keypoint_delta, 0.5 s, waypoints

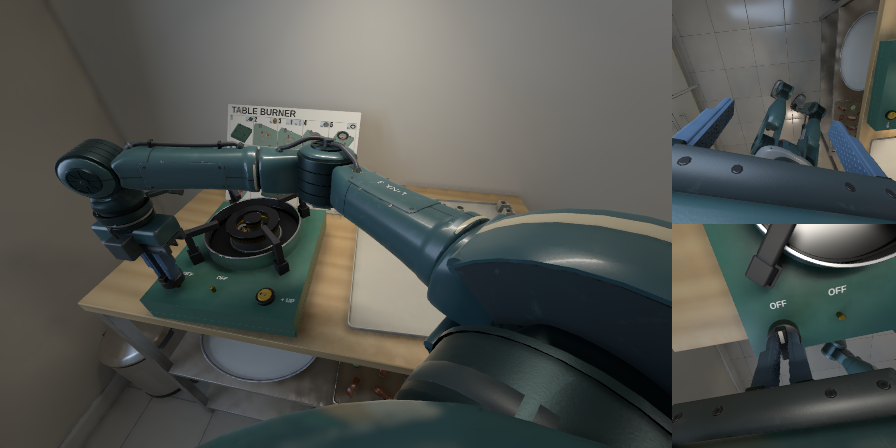R -312 364 301, 0 100 1, 99 0 -15, 11. L -373 123 -38, 0 100 0, 49 0 87, 110. Base. Head -41 40. Camera 1333, 0 64 77, 100 0 0

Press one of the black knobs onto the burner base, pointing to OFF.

R500510503511500498490499501 L500500500 B500500500
